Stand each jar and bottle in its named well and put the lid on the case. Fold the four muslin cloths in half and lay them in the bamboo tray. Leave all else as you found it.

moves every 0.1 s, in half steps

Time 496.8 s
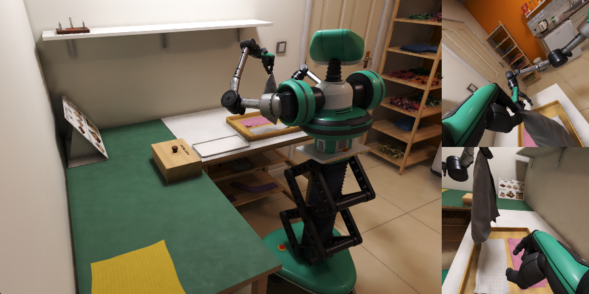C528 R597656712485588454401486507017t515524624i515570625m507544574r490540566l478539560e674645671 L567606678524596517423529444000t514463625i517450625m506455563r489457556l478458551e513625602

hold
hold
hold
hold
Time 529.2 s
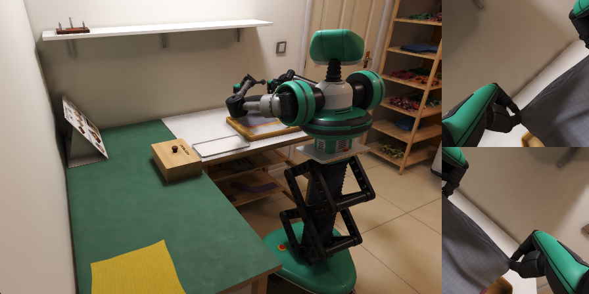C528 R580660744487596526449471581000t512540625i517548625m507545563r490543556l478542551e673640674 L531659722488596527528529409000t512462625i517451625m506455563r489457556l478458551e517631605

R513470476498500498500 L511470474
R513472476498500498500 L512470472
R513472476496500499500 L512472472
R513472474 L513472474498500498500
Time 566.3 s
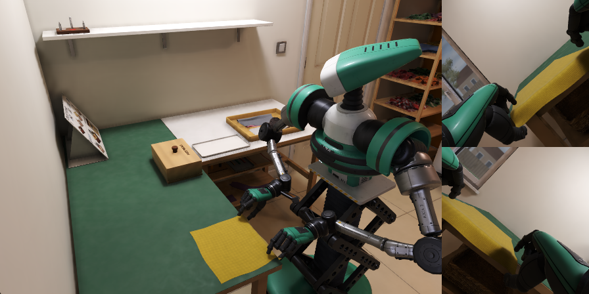C528 R521702489439573470439432460032t515514624i515579625m507544574r490540566l479539560e559663597 L544702441439573469569568525031t515485625i515421625m506457574r490460566l479461559e642658397

R493492496 L491494494
R495490497 L493490496
R495488497 L495488497
R495490497 L496488499
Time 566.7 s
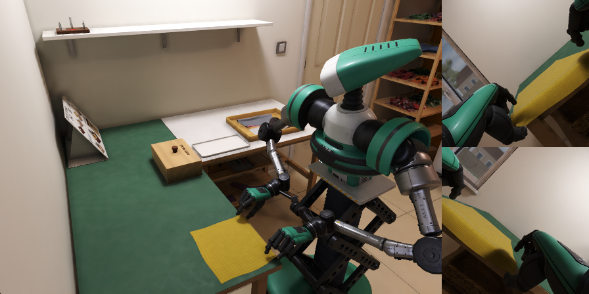C528 R519700488439573470439432460032t515514624i515579625m507544574r490540566l479539560e559663596 L542700440439573469569568525032t515486625i515421625m506457574r490460566l479461559e642658397

R494490499 L496490499
R496492499 L496492499
R498492500 L498492498
hold
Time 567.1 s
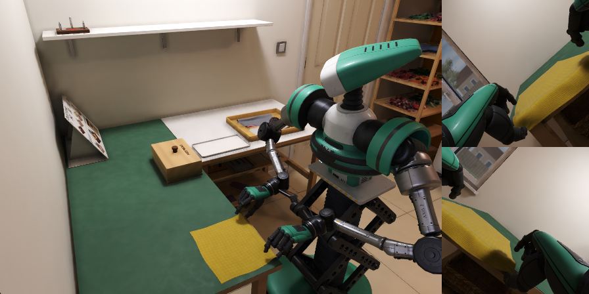C528 R518698488439573470439432460032t515514624i515579625m507544574r490540566l479539560e558663596 L542698440439573469569568525032t515486625i515421625m506457574r490460566l479461559e642657397

R500498500 L500498500
hold
hold
B499500500
L500500500 B490500500
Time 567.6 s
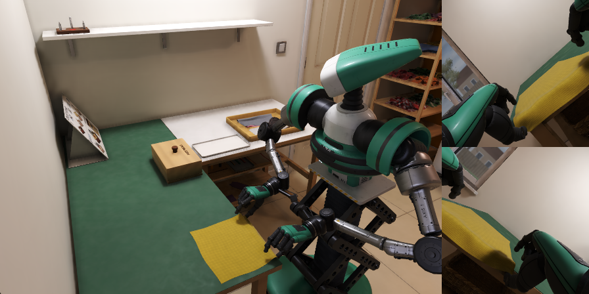C528 R518698488439573470439432460032t515514624i515579625m507544574r490540566l479539560e558663597 L542698440439573469569568525032t515486625i515421625m506457574r490460566l479461559e642657397

B475500500
B460500501
B452500501
B450500500
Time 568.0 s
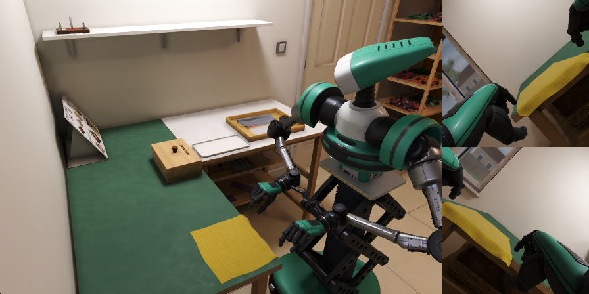C528 R534698496439573470439432460032t515514624i515579625m507544574r490540566l479539560e571663603 L558698447439573469569568525032t515486625i515421625m506457574r490460566l479461559e655657403

B457500500
B471500500
B487500500
hold
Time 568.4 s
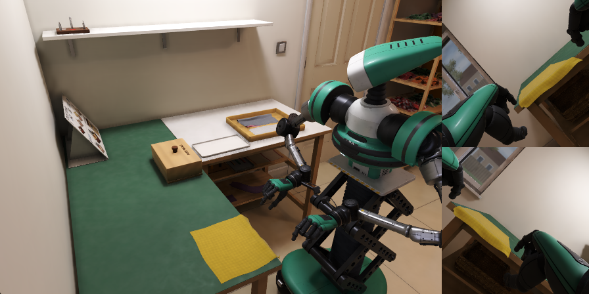C528 R543698500438573470439432460032t515514624i515579625m507544574r490540566l479539560e583663609 L567698452439573469569568525032t515486625i515421625m506457574r490460566l479461559e667657409

hold
hold
hold
hold
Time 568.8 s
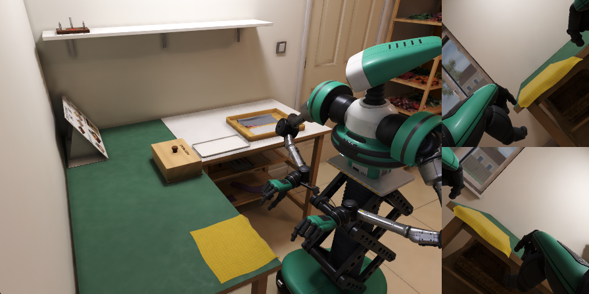C528 R543698500439573470439432460032t515514624i515579625m507544574r490540566l479539560e583663609 L567698452439573469569568525032t515486625i515421625m506457574r490460566l479461559e667657409

hold
hold
R495502497500500502500 L494502499500500502500
R493504496497500505500 L490502498497500505500
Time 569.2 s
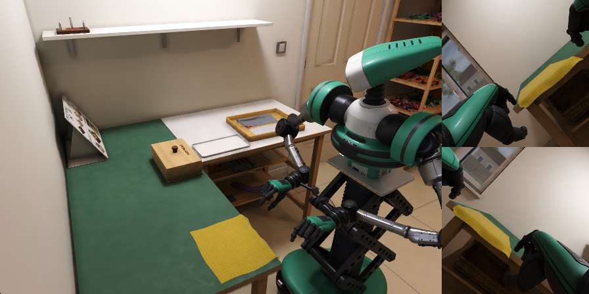C528 R542698500438572469439431460032t515514624i515579625m507544574r490540566l479539560e583663609 L566699452439572469568569525032t515486625i515421625m506457574r490460566l479461559e666658409

R487506493494500509500 L484506499496500509500
R483510492494500509500 L480510498496500511500
R480510490494502511500 L478510496495500513500
R478510489493502513500 L476510495493500513500
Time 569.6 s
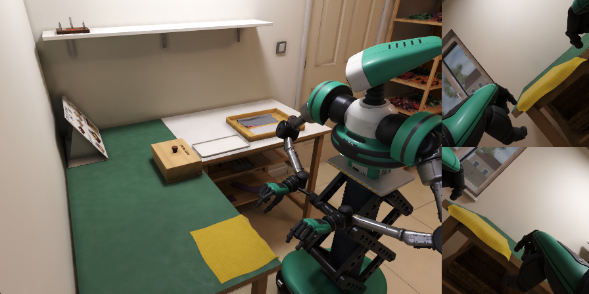C528 R538700498432566467445425464032t515514624i515579625m507544574r490540566l479539560e583665606 L561700451433566466562575522032t515486625i515421625m506457574r490460566l479461559e664660411

R478510489493500513500 L476510497493500513500
R478512489493500513500 L476510497495500513500
R480512490491500513500 L474510497495500513500
R480512490491500513500 L475510495493500513500
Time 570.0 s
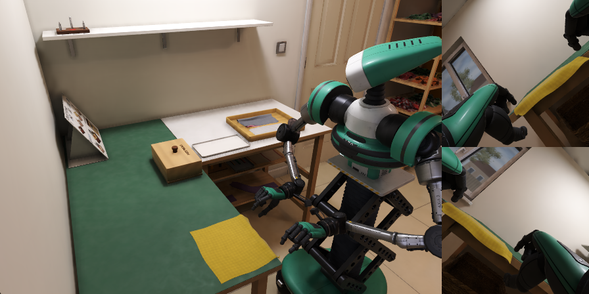C528 R534702496427558464451419468032t515514624i515579625m507544574r490540566l479539560e583668603 L556702450428559464556581520032t515486625i515421625m506457574r490460566l479461559e661663414

R478510489493500513500 L475510495493500515500
R478508489493502513500 L476508495495500513500
R478506487 L475506495496500509500
R476504487 L475502491
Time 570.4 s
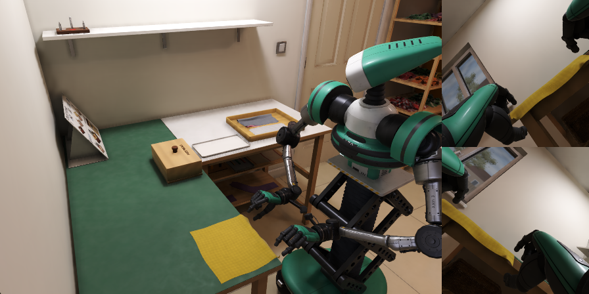C528 R528704493422550462458414472032t515514624i515579625m507544574r490540566l479539560e583670598 L550704449423550461548586516032t515486625i515421625m506457574r490460566l479461559e657666417

R476500489 L476500487
R476498489 L476500487
R476500487 L476500489
R476500487 L476498489e482496498
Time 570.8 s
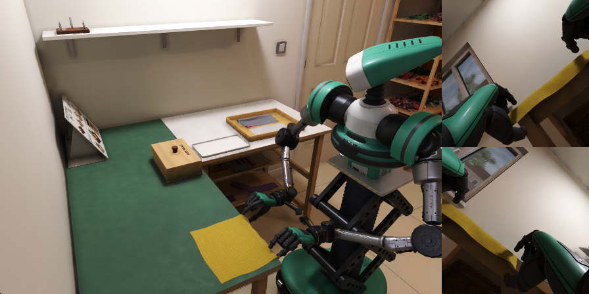C528 R524704491423551462458414472032t515514624i515579625m507544574r490540566l479539560e581671596 L546704447423550461548586516032t515486625i515421625m506457574r490460566l479461559e654666418

R478498489 L478498489
R481500492 L480500490
R487500493 L485500493
R493498496 L491498494
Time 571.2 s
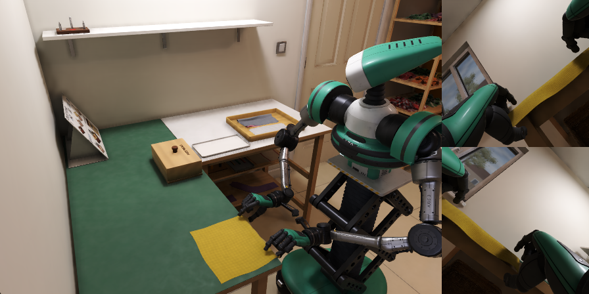C528 R519703489423551462458414472032t515514624i515579625m507544574r490540566l479539560e580671593 L541704444423550461548586516032t515486625i515421625m506457574r490460566l479461559e651666418

R496498497
R498500500 L500500500
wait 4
R502500500
L502500502
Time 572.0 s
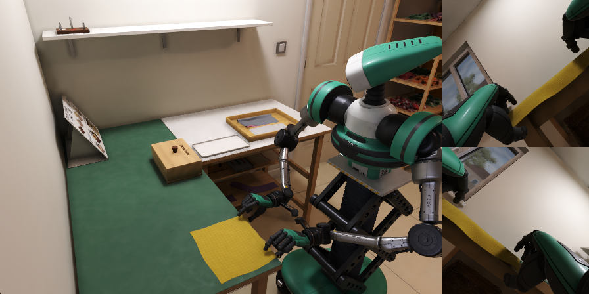C528 R519704489423551462458414472032t515514624i515579625m507544574r490540566l479539560e580671593 L541704444423550461548586516032t515486625i515421625m506457574r490460566l479461559e651666418

hold
hold
hold
R502496500 L500496500
R502494500 L500494500
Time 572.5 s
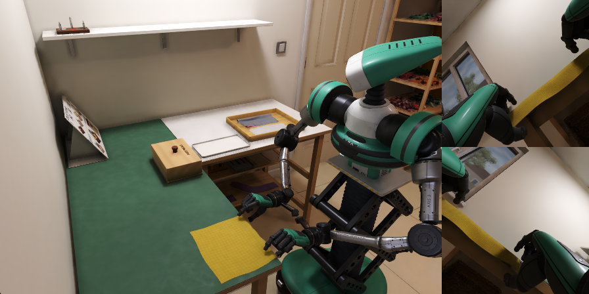C528 R519703489423551462458414472032t515514624i515579625m507544574r490540566l479539560e580671593 L541704445423550461548586516032t515486625i515421625m506457574r490460566l479461559e651666418

R500492500 L500490498
R500492500 L500488498
R500490500 L502488498
R500488502 L503488496
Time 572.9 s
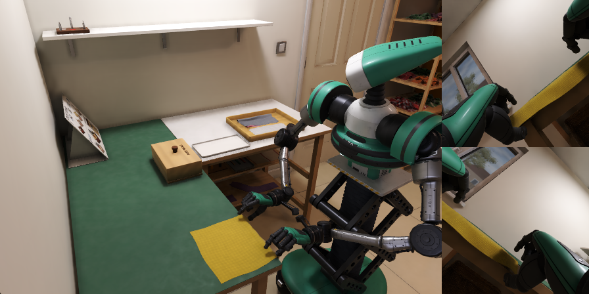C528 R519701489423551462458414472032t515514624i515579625m507544574r490540566l479539560e580671594 L541701444423550461548586516032t515486625i515421625m506457574r490460566l479461559e652665417

R502488502 L505488495
R504490501 L506490493
R504490501 L507492493
R504490503 L509492496
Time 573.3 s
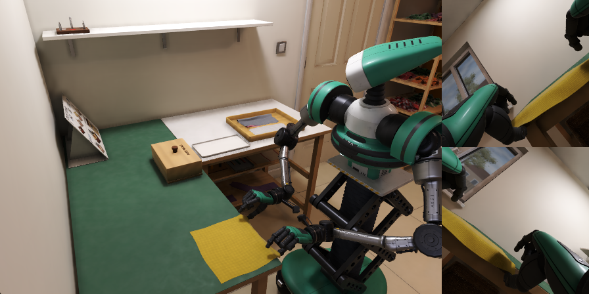C528 R520699489423551462458414472032t515514624i515579625m507544574r490540566l479539560e579670595 L542699443423550461548586516032t515486625i515421625m506457574r490460566l479461559e653664415

R505492503 L509492496
R505492503e493494505 L509492494
R505492503 L509492496
R505492503500500502500 L509494496
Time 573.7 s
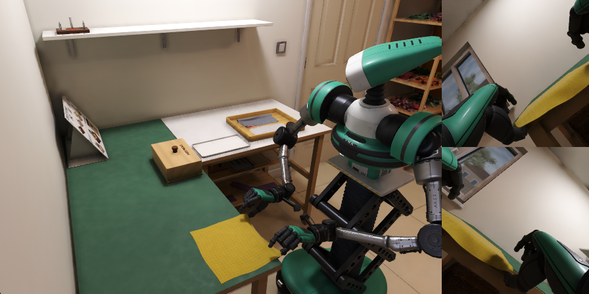C528 R521698490423551462458414472032t515514624i515579625m507544574r490540566l479539560e579669596 L544698442423550461548586516032t515486625i515421625m506457574r490460566l479461559e655663414

R506494501 L509496496
R504496501 L507496497
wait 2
R500498500
hold
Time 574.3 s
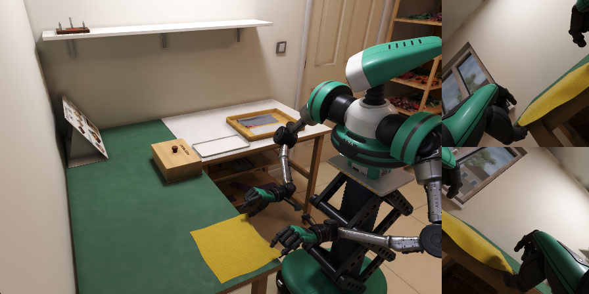C528 R522697490422550462458414472032t515514624i515579625m507544574r490540566l479539560e579669596 L545697441423550461548586516032t515486625i515421625m506457574r490460566l479461559e656662413

hold
R500500500503498496500 L498498500502500498500
R498500498504498493500 L498498498503502495500
R495498495506500491500 L497498495504502489500
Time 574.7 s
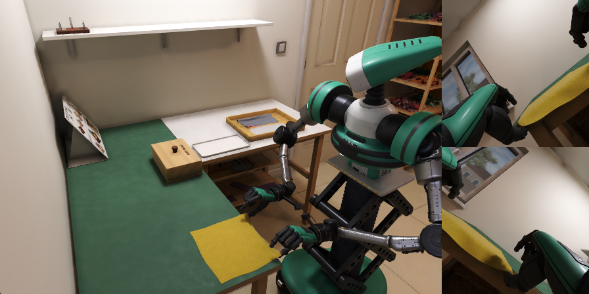C528 R522697490424553462456415470032t515514624i515579625m507544574r490540566l479539560e579669597 L545697441423552462550585517032t515486625i515421625m506457574r490460566l479461559e656662413

R495496495507500487500 L495498495507500487500
R493496494509500486500 L493498494507500485500
R493498496509498486500 L495498495508500483500
R493498496509498486500 L495498497508502483500e495484487
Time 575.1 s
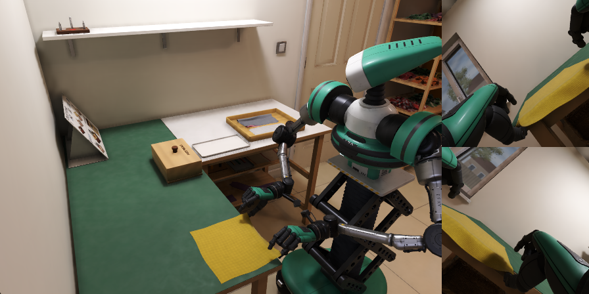C528 R520697489430562465448422465032t515514624i515579625m507544574r490540566l479539560e577668597 L544697440429562465559578520032t515486625i515421625m506457574r490460566l479461559e657660411

R493498496509500484500 L493500496508502483500
R493498496508500483500 L493500496508500483500
R495498497507498485500 L495498497507500485500
R496498497506498489500 L496498499506500489500
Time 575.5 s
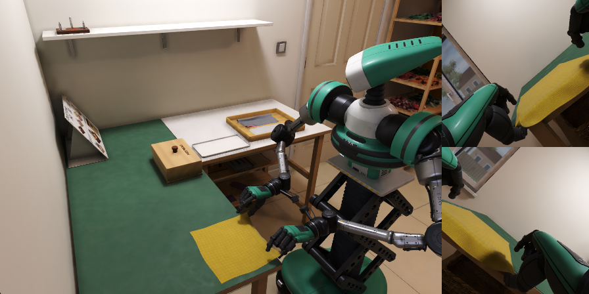C528 R519697488438572469440430461032t515514624i515579625m507544574r490540566l479539560e575667597 L543698440437571469567570524032t515486625i515421625m506457574r490460566l479461559e655657409

R496500497506500493500 L496498499504500493500
R498500500
R500500500500500498500 L500498500500500498500
hold
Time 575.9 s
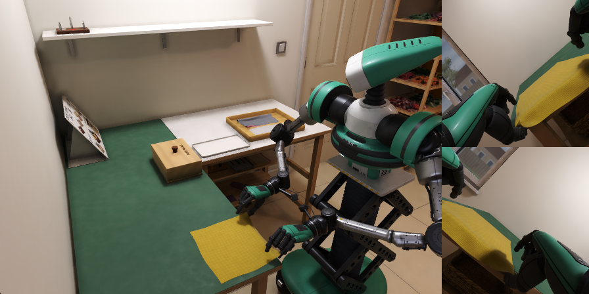C528 R519698488440574470438433459032t515514624i515579625m507544574r490540566l479539560e574666597 L543698440440574471570567525032t515486625i515421625m506457574r490460566l479461559e655657408

R500498500
Rt500503500i500497500 L500500500t500496500i500503500
Rt500504500 Lt500494499
Rt500509499i501492499m500500498r500500498l500500499 Lt501489498i501508499m500500498r500500498l500499499
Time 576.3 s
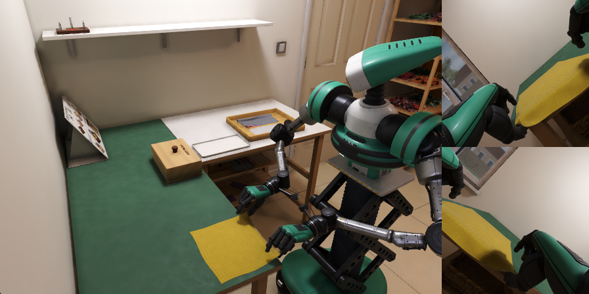C528 R519697488440574470437434459029t515516624i515577625m507544574r490540566l479539560e574666597 L543698440440574470570567525028t515483625i515423625m506457574r490460566l479461559e655657408

Rt500501500i500499500m499500500r500500499l501500500 Lt500498500i500502500m500500501r500500501l500499500
Rt500505500i500494500m500500499r500500499l500500499 Lt500495499i500506499m500500499r500500499l500500499
Rt499500501i499500501m500500502r500500501l500500501 Lt499502501i499500501m500500501r500500501l501500501
Rt500504500i500496500m500500501l500500501 Lt500497500i500504500
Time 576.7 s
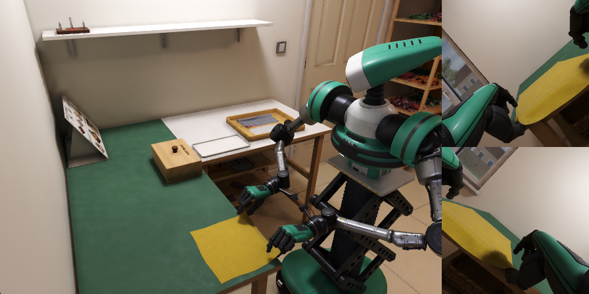C528 R519697488440574470437434459021t515522624i515572625m506544573r490540565l479539559e574666597 L543698440440574470570567525019t515477624i515429625m506457573r490460565l478461559e655657408

Rt500499500i500501500 Lt500502501i500499501
Rt500502500i500498500 Lt500499500i500502500
R502500500t500504499i500496499l500500499 L502500500t500496499i500505499
Rt500502500i500498500l500500499 L504500501t500497500i500504500
R504502503t500502500i500498500 L504502503t500497500i500503500
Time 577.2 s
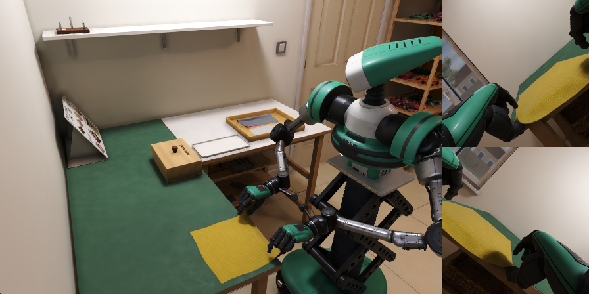C528 R519698488440575470437434459017t515525624i515569625m506544574r490540566l479539559e574666597 L543698440440574471570567525015t515475624i515432625m506457574r490460566l479461560e655657408

R504502503t500506499i500494499m500500498r500500498l500500499 L504502503t500494499i500507499m500500498r500500498l500500498
R504502503t500503500i500496500m500500501r499500500l500500501 L505502503t500497500i500503500m500500501r500500501l500501500
R504500501t500502500i500498500m500500501r499500500l501500500 Lt500497499i500504499m500499500r500500499l500501500
R504500501t501506499i501494499m500500499r500500499l501500499 L506502501t500501501i500500501m500499501r500500501l500500501
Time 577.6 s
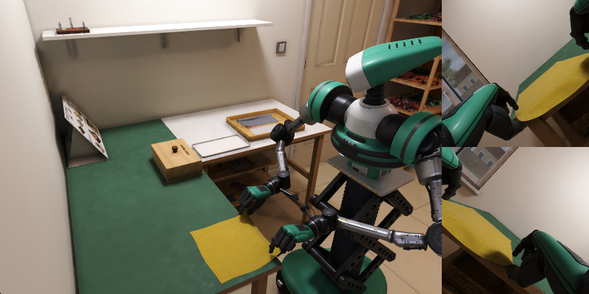C528 R520698488440574470437434459012t515528624i515566625m506543574r489540566l478539559e575666597 L544698440440574471570567525010t515471624i516436625m506457574r490460566l479461559e656657409

R504502501t500502500i500497500m500501500r501500501l501500500 L506502501t500498501i500503501
R504502503t500502501i500497501m500500501l500500501 L505502503m500500501
R504502503t499501501i499499501r500500501 L504502503t500499500i500503499
R504500503t499500500i500499500 L504502503t500497500i500501499
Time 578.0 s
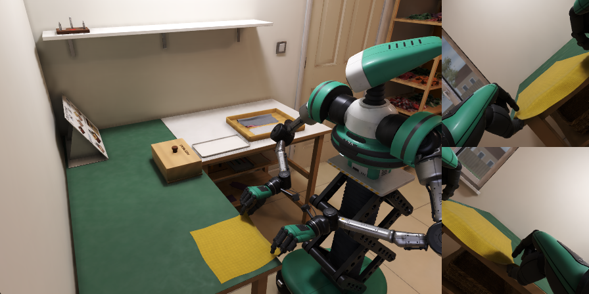C528 R520698489440574470438433459007t515531624i516562626m506543574r490540566l479539560e575666597 L545699441440574471570567525007t515470625i516439626m506456574r490460566l479461560e656657409

R504500501t500507498i501493498m500500498r500500499l500500499 L504502501
Rt500501500i500499500m500500499r500501500l501500500
R502500500t500503499i500496499r500500499
Rt500498501i500501501m500500501r500500501 L500498500t499497500i500501501
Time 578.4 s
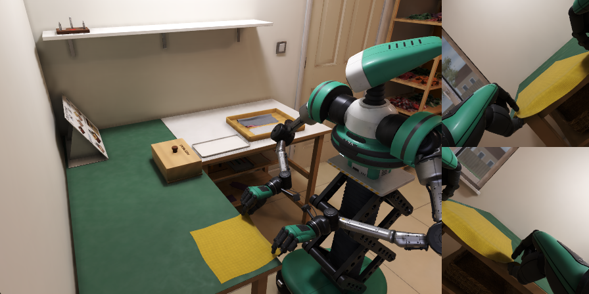C528 R521699489440574470438434459002t515534624i516559625m506543573r490540566l479539560e575666598 L545699441440574471570567525004t516467625i516439625m506456575r490460566l479461560e657657409

Rt500502501i500497501 Lt499495500i500504501
L502500500t500495500i501505500
R500500500t500504500i501495500 Lt500495500i501507500
Rt500505500i501493499 Lt500495500i501507500
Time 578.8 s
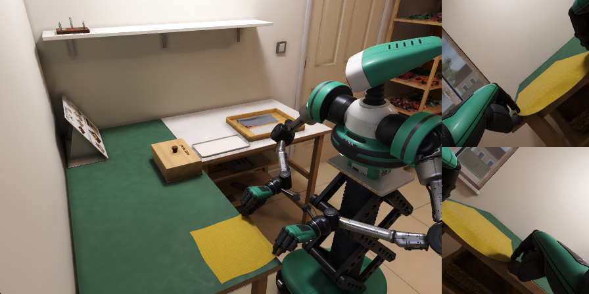C528 R521699489440574470438434459000t515537624i516555626m506543574r490540567l479539560e575666598 L546699441440574471570567525000t515461625i516445626m506456575r490460566l479461560e657657409

Rt500505500i501494499 Lt500495500i501507499
Rt500505500i501495499 Lt500494500i501507498
Rt500506500i501495499 Lt500493499
Rt500507499 Li500504499
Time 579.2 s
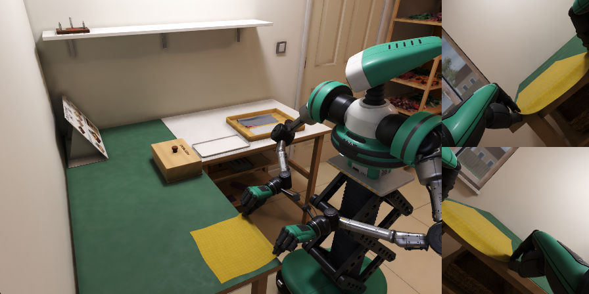C528 R521699489440574470438434459000t515540626i517553626m506543574r490540567l479539560e575666598 L546699441440574470570567525000t515460626i516446626m506456575r490460566l479461560e657657409

Rt500508499i501494498 Lt501490496i502511496m500500499r500500499l500500499
Rt500506498r500500499 Lt502484493i503518493m500500497r500500497l500500497
Rt501513495i502487495m500500498r500500497l500500498 Lt502479491i504522491l501500497
Rt502518492i503480492m500500497l500500497 Lt502479492m500500497r500500497
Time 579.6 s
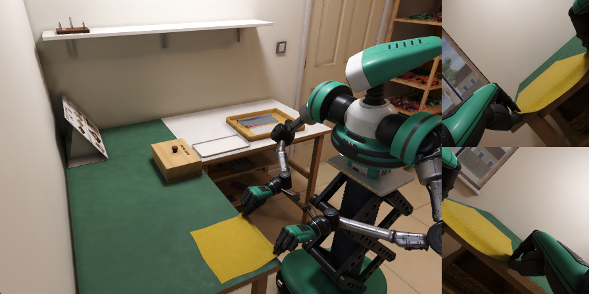C528 R521699489440574470438433459000t515541625i517553626m506543573r490540565l479539559e575666598 L546699441440574470570567525000t515460625i516447626m506456572r490460563l479461557e657657409

Rt502520492i503479492m500500497r500500497 Li504520492m500500497r500500497l501499498
Rm500500497r500500497l500500497 Lm500500497l501499498
R502502502m500500497r500500497 Lm500500497r500500497l500500498
Rt503523492i504481492m500500497r500500497l501501498 L502500502m500500497r500500497l500500498
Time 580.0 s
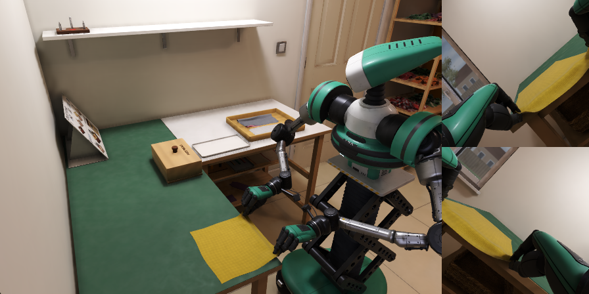C528 R521699489440574470437434459000t514540625i517550625m506544569r490540561l479539555e576666598 L546699441440574470570567525000t515461625i516448626m506456568r490460560l479460554e657657409

R504502503m500500497r500500497l501501498 L504502503m500500497l500500498
Rm500500497l500501498 L504502503m500500497r500499497l500499498
Rm500500497r500501497l500500498 L504500501m500500497l500499498
Rm500500497l500500498 L502500500
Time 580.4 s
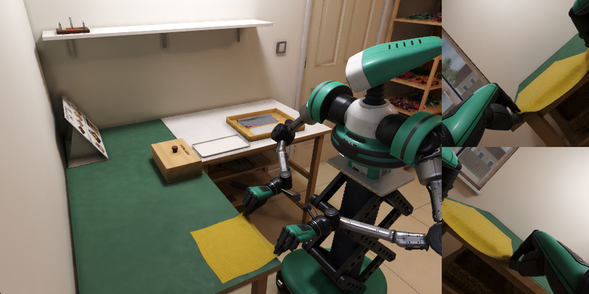C528 R522699489440574470438434459000t513540625i517550625m506544566r491540558l479540553e576666598 L546700441440574470570567525000t515461625i516448626m506456565r490459557l479459552e657657409

Rl500501498 Lm500499498r500499499l500499499
Rm500501498r499501499
Lr499498499
Rm500501499r499501499
Rr500502499
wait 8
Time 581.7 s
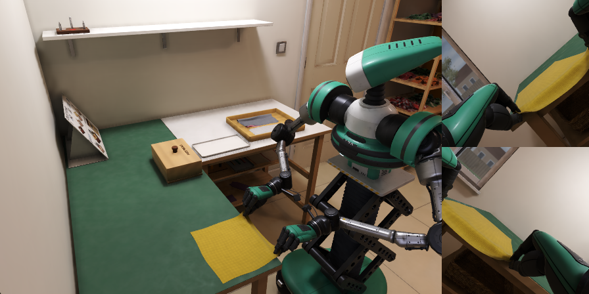C528 R522699489440574470438433459000t513540625i517550625m506545563r490543556l478541551e576666598 L546700441440574470570567525000t515461625i516448626m506455563r490457556l478458551e657657409

R500490500500500498500 L498490500500500498500
R500480500503500496500 L498478500501502496500
R498466500503500496500 L496466497503502495500
R496458497503500495500 L495458497504500493500
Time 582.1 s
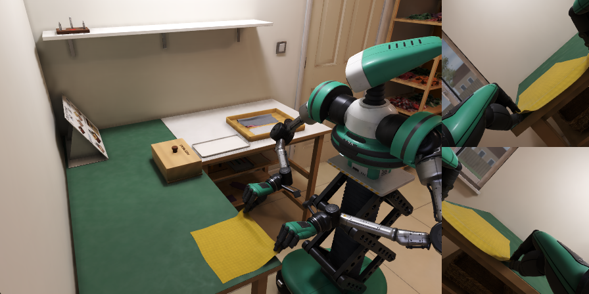C528 R521694489442576471436436458000t513540625i517551625m506545563r490543556l478541551e575665598 L546695441442576472572564525000t515461625i516448626m506455563r490457556l478458551e657656407

R493452496506500493500 L491452496504500493500e489478485
R491450496506500493500 L489450494504500493500e487474485
R489450496504500491500 L487450493504500491500
R487450493504500491500 L487450495504500491500
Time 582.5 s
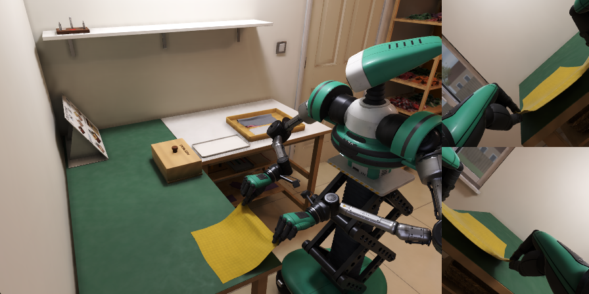C528 R520684488447581474432441456000t513540625i517551625m506545563r490543556l478541551e570662598 L543684440447580474576559527000t515461625i516448626m506455563r490457556l478458551e655651405

R483450492506500491500e470482488 L485450493504500491500
R484452491506500491500e468480485 L483450492504500491500
R483452492506500491500e472482486 L483450492504500491500
R485452493504500493500e475486485 L485452493504502491500
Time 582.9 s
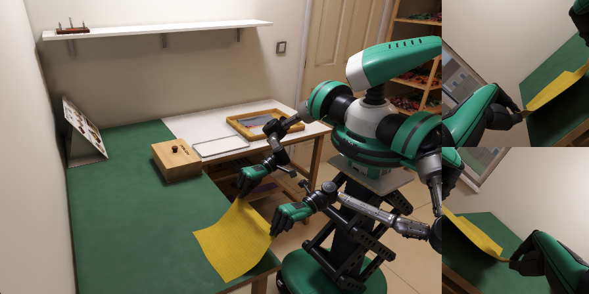C528 R517676487452584477429447454000t513540625i517550625m506545563r490543556l478541551e564659595 L541676439452584476579554528000t515461625i516448626m506455563r490457556l478458551e651647403

R485450493504500493500 L485450493506502491500
R486450491504498491500 L485450493506500491500
R486448491506498491500 L485450493504500491500
R485452493506500491500 L485450493504500491500
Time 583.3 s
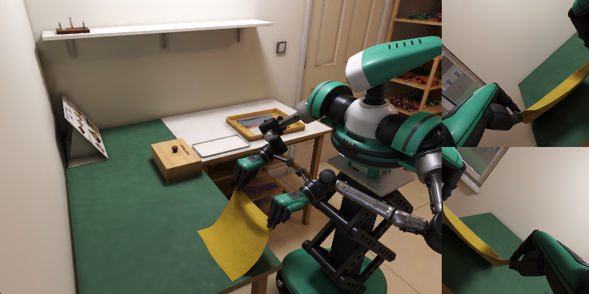C528 R514665485457588479426453452000t513540625i517550625m506545563r490543556l478541551e559656590 L538666437457588479583547529000t515461625i516448626m506455563r490457556l478458551e647643401

R485450495504500493500 L487450493504500493500e477474493
R487450495504500493500 L487448493504500493500
R489450496503500495500 L489450494504500493500
R491450496503500495500 L491450496503500495500
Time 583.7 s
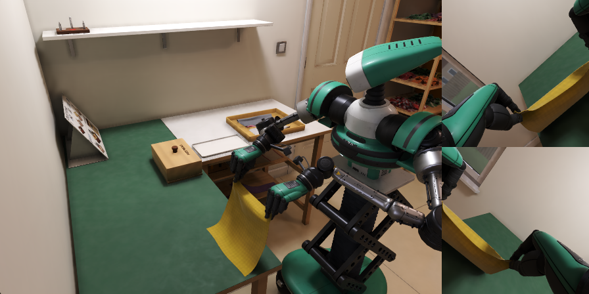C528 R511654484463591482424459450000t513540625i517550625m506545563r490543556l478541551e554652586 L535654436463591482586541530000t515461626i516448626m506455563r490457556l478458551e642638400

R493450496503500495500 L493450496503500496500
R493448496503500495500 L493448496503502495500
R493450496503500496500e480474478 L495448497503502495500
R493450496503500496500 L493448496503500495500
